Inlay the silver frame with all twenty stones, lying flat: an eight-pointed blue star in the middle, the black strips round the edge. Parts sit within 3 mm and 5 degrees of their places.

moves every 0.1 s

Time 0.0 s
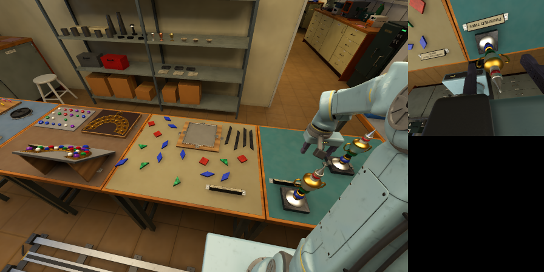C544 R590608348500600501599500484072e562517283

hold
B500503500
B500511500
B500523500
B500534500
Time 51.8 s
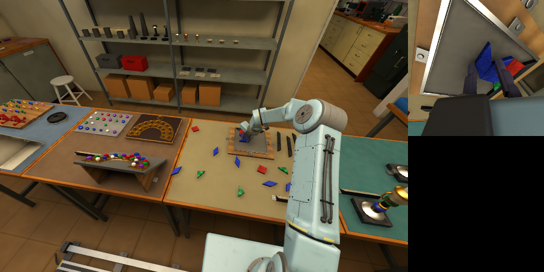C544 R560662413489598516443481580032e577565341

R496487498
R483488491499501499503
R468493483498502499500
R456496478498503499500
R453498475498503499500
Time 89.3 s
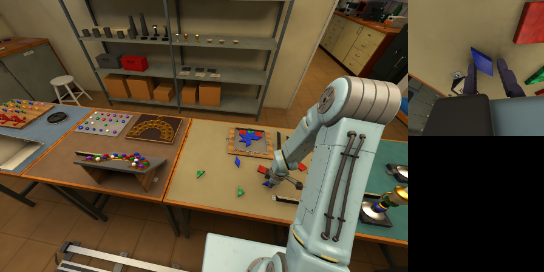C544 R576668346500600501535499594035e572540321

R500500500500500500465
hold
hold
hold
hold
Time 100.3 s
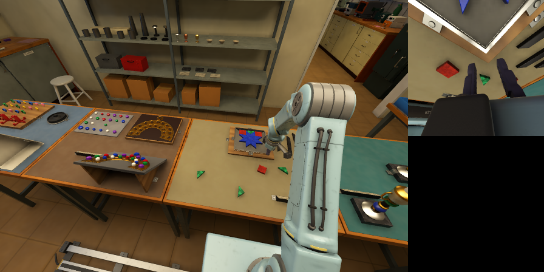C544 R582657386508599506576490564035e566546330

R531501461497496504500e529491482
R527504466497496504500e525495486
R522507472497497504500
R515510481498498502500
R508510490499499501500
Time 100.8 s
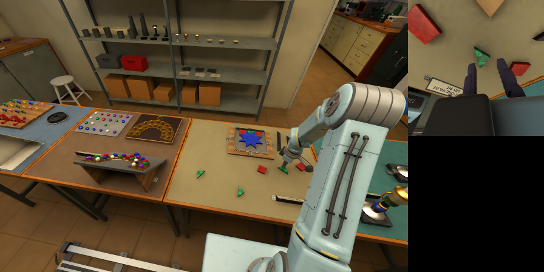C544 R597660368500600501572499569035e580544323

R502506496
hold
hold
hold
hold
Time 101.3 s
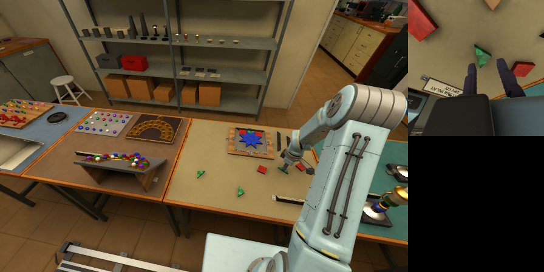C544 R598662367500600500572500570035e581545323

R501505500
R501511500
R500513501
R500511501
R501507501
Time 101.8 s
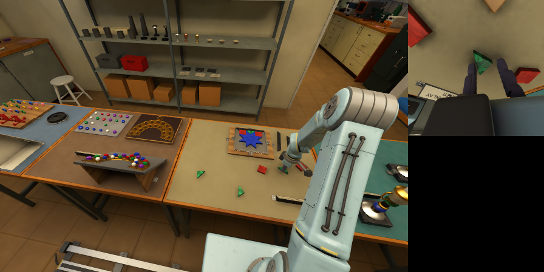C544 R598667367500600500572500570035e582548326

hold
R501501500
R500501500500500500465
hold
hold
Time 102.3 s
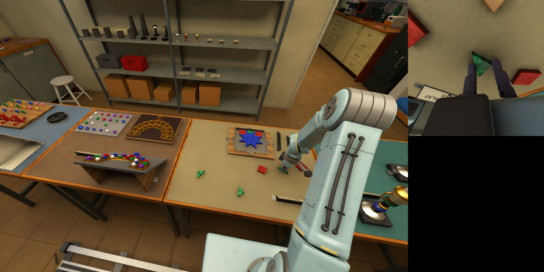C544 R599668367500600500572500570027e583549327

hold
hold
hold
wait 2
R500493501
R498486503500498500500
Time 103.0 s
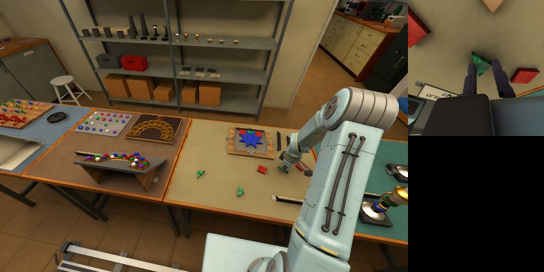C544 R599666367500600500572500570026e582548326

R490480510502494499500
R481478519503490499500
R472481526504486499500
R469487531505483498500
R466494533505482498500
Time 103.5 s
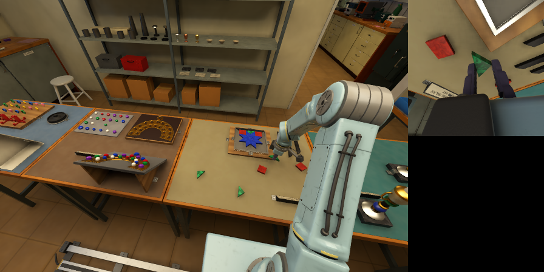C544 R586656380502600508553493585026e575543325

R466498532505483498500
R466500532505483497500
R468500531506483497500
R471502528505484497500
R475503524504487497500
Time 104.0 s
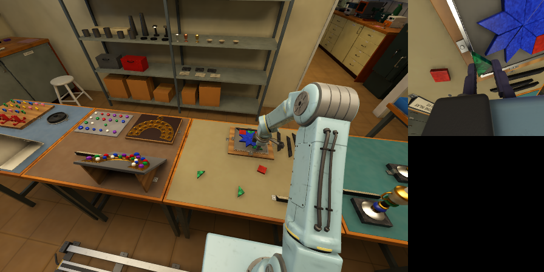C544 R568657396503598517524483596026e566547331

R480503518503490498500
R488503511502494499500
R496502505
hold
R500500500500500500500
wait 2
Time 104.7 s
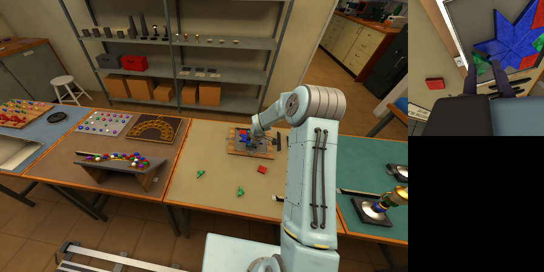C544 R564658400503598520516480597026e563550334

R500503500502500500500
R500507500503500500500
R500508501
R500507501
R501506502
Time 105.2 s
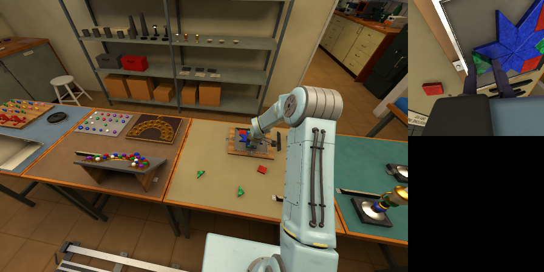C544 R564661401503597522516478596026e563551335

R501505503
R501503502
R500502501500500500510
R500501500500500500506
R500501500
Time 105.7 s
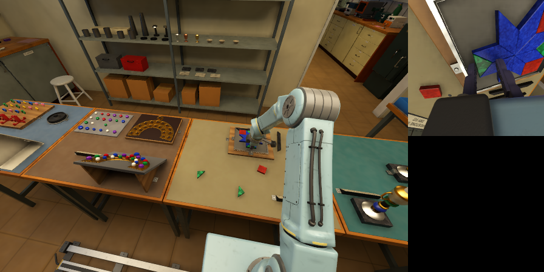C544 R564663401503597522516478596032e563553336

hold
hold
hold
R500495500
R500490497500501500513
R502488486498504501500
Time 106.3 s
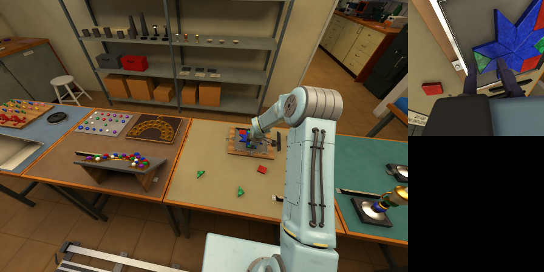C544 R564660400504598522517478596039e563551335

R504490473496507502500
R506493462494510503500
R506496455492513503500
R507499452491514503500
R507502452492513503500
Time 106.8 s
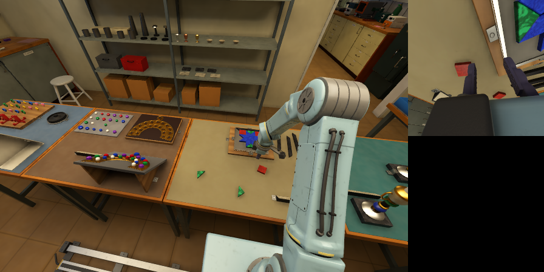C544 R568658378502600509539491592045e565542327

R507505457493512502500
R505508465494510501500
R503509477495506501500
R502508488497503501500
R501505495
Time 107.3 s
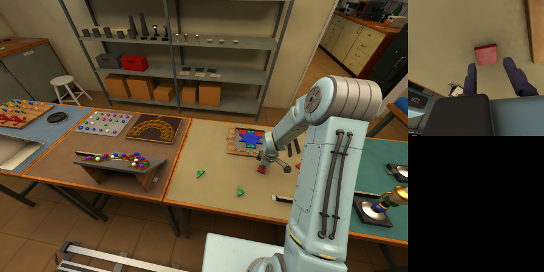C544 R570662364500600500550500587045e566540324

hold
hold
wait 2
R500506500
R500512500
R500513501
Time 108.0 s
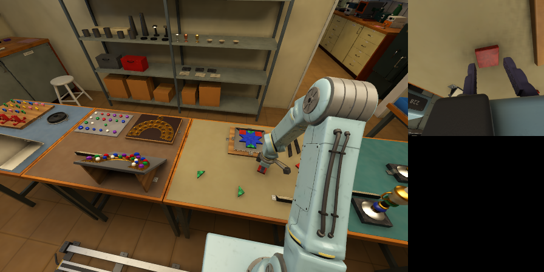C544 R570664364500600500550500587045e567542326

R500510501
R500507501
R501504501
R501501501
hold
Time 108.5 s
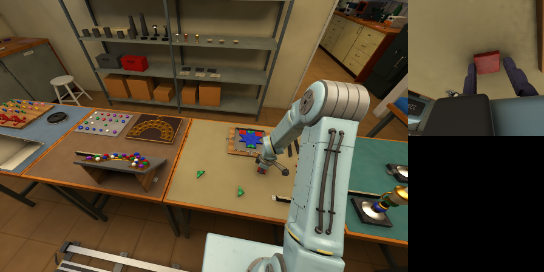C544 R570668365500600500550500587045e567544328

R500500500500500500460
R500500500500500500460
R500500500500500500460
R500500500500500500490
R500500500500500500490
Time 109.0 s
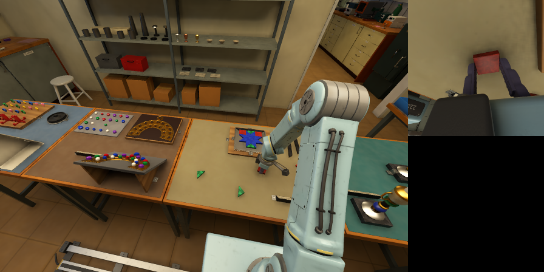C544 R570668365500600500550500587038e567544328

R500500500500500500490
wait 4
R500495500
R500489501
R502482508501498499500
R503478517502495499500e497491492
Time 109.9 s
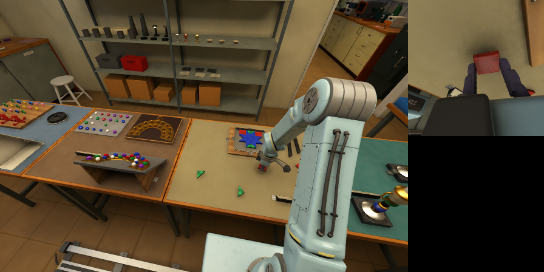C544 R570662367501600501548498588038e567542326

R506480530503491499500e501497497
R508485541505488499500e506505504
R509493546505486499500e508513510
R510497547505485498500
R509501542505487498500
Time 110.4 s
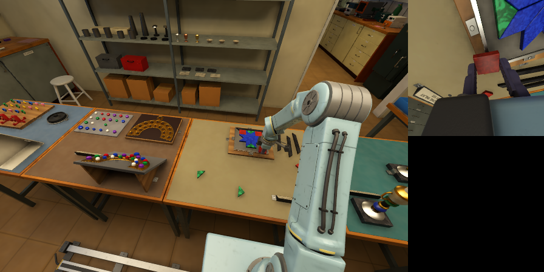C544 R575656389502600510526490596038e569546328

R507503534504490498500
R505503524503493499500
R502503515502495499500
R501502506
hold
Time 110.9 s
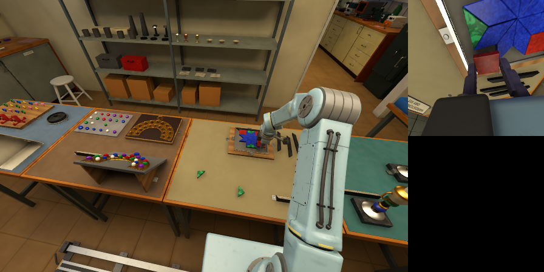C544 R576658399503599514516486598038e571552333

hold
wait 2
R500503500
R500507501501500501500
R499508501
R499507500
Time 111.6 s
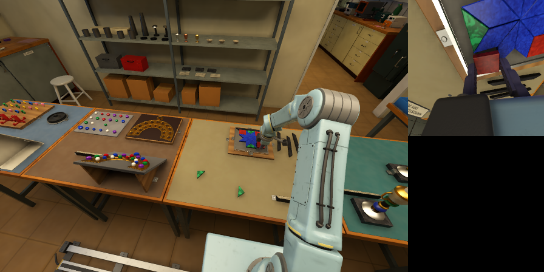C544 R576660399502599514516485598038e572553334

R498506501
R498505502
R498503502
R499502501500500500510
R500501500500500500505
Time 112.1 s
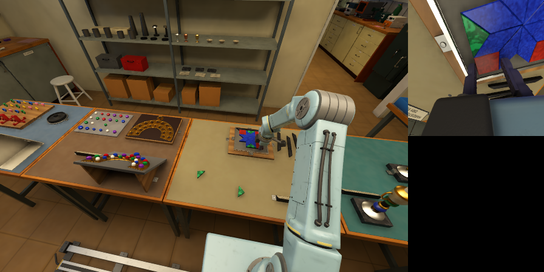C544 R575662400502599514516486598046e572554335

hold
hold
hold
hold
R500494500
R502488499500501500500
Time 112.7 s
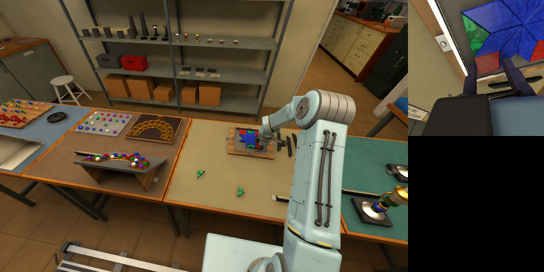C544 R575661399502599514516486598043e572554335

R510488494499506501503
R519493488498511502500
R526496484498515502500
R528497481498517502500
R529499480498518502500
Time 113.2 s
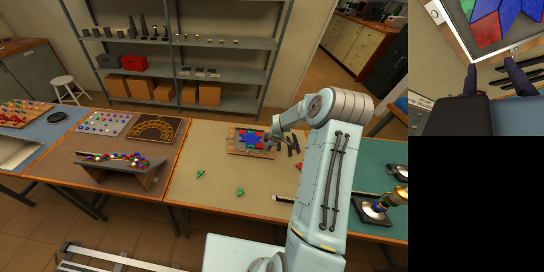C544 R586657393502599511537489592046e576550330

R530500480497518502500
R529500480497518502500
R529500481497518502500
R530500481497518501500
R530500480498518501500
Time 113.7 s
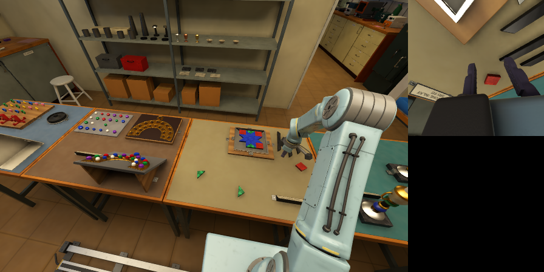C544 R602657382501600506566495575046e583549326

R530501480498518501500
R530502480497518501500
R527505483497516501500
R522507486498513500500
R516508489499510500500
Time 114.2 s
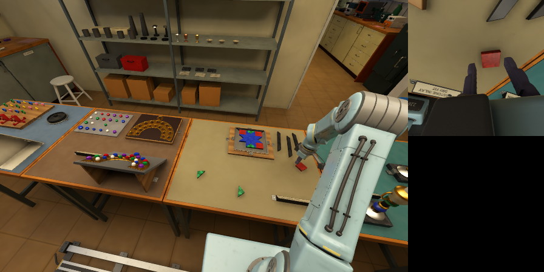C544 R617659373500600501586499551046e589550324

R510508493499506500500
R504505497
hold
hold
R500500500
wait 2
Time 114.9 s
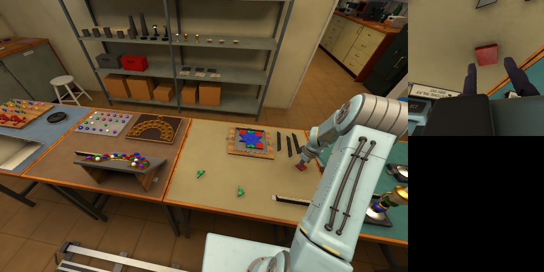C544 R620661371500600500589499546046e591551324

R500506500
R500512500
R500513500
R500510500
R501507500
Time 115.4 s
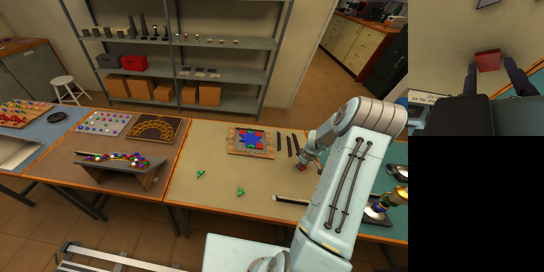C544 R620667371500600500589500546046e592554326

R502504501
hold
hold
R500500500500500500460
R500500500500500500460
